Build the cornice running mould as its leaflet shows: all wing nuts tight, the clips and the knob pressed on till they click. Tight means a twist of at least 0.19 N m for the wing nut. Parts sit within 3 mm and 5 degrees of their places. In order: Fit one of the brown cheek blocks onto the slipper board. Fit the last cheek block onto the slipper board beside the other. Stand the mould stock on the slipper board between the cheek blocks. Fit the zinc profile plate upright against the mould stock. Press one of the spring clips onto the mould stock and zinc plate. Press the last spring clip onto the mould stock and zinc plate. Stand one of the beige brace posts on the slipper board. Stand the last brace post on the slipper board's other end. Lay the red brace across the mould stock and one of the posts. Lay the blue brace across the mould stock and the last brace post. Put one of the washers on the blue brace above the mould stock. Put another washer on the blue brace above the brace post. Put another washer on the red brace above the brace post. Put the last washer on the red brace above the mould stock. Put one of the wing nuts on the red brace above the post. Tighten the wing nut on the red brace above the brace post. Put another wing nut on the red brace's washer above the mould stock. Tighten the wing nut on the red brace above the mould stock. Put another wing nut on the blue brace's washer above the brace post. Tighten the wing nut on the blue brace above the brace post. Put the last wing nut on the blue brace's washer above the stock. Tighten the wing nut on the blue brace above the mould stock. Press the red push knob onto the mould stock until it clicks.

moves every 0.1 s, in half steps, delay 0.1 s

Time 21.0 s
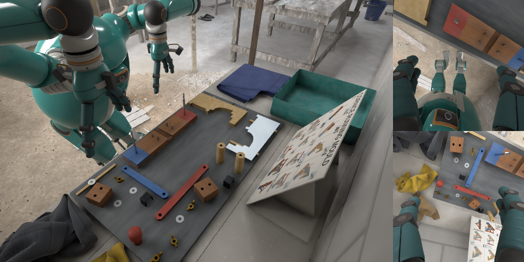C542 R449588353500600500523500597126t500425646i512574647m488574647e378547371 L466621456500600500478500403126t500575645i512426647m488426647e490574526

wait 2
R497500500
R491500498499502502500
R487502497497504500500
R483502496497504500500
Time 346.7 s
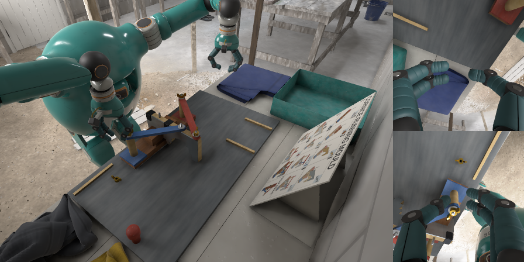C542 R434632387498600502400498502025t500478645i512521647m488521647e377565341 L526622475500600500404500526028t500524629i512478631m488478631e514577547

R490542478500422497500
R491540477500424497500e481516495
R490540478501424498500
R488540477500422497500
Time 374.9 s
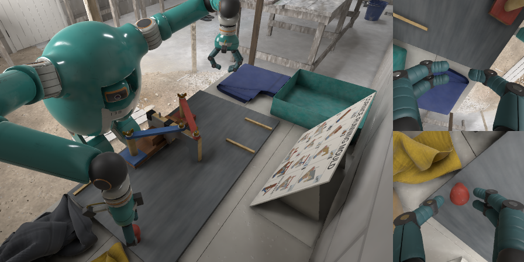C542 R455654326500600500469501595048t500467645i512532646m488532646e385572340 L526622475500600500404500526028t500524629i512478631m488478631e514577547

R500516500
hold
hold
Rt500504500i500496500m500496500
Rt500512500i500488500m500488500
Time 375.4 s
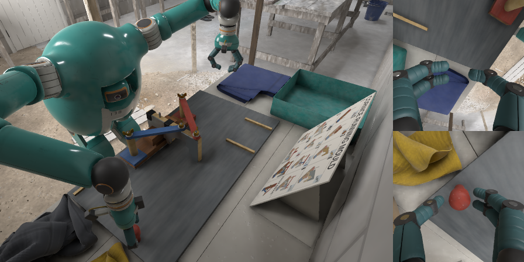C542 R455656326501600500469501595047t500467645i512532646m488531646e386573339 L526622475500600500404500526028t500524629i512478631m488478631e514577547

hold
Rt500503500i500498500m500498500
Rt500513496i500490497m500490497
Rt500523490i500482494m500482494
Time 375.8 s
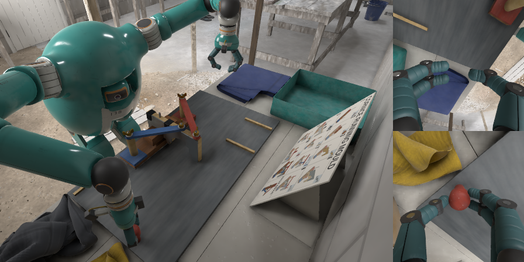C542 R455656326501600500469501595029t500477645i512523646m488523646e386572339 L526622475500600500404500526028t500524629i512478631m488478631e514577547

Rt500530486i500475491m500475491
hold
Rm500478492
Rt500526488i500479492m500479492
Rt500525489i500480493m500480493
R500498500t500524489i500481493m500481493
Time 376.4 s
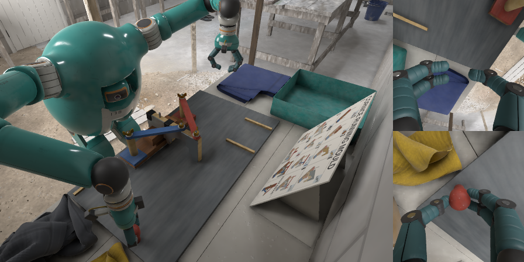C542 R455656326501600500469501595024t500479644i512521646m488521646e386572339 L526622475500600500404500526028t500524629i512478631m488478631e514577547

R500482500
R500462506500498500500t500523490m500482493
R503452531500490500500
R505452559500482500500
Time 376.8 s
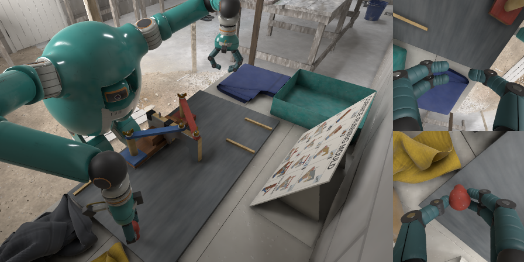C542 R455649329501600500466501594025t500479644i512521646m488521646e384570340 L526622475500600500404500526028t500524629i512478631m488478631e514577547

R508456577500476500500
R507460587502472501500e504472511
R508462593502472501500e510470513
R508462593500472500500
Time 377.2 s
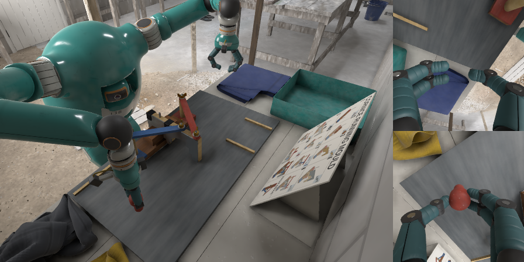C542 R457640347501600499448501585025t500479644i512521646m488521646e384564342 L526622475500600500404500526028t500524629i512478631m488478631e514577547

R508462593500472500500
R508460593502472501500
R508460593502470501500
R509462591502470501500e532470521
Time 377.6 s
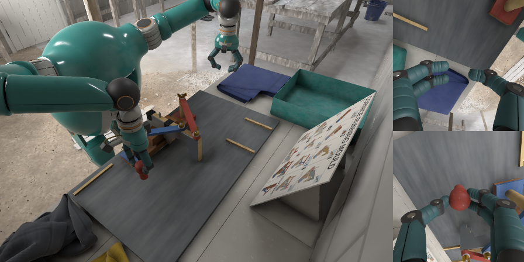C542 R458631368501600499430501572025t500479644i512521646m488521646e389559345 L526622475500600500404500526028t500524629i512478631m488478631e514577547

R508462593502472501500e533466526
R508460593500472500500
R508462593500470500500
R508466593503470500500
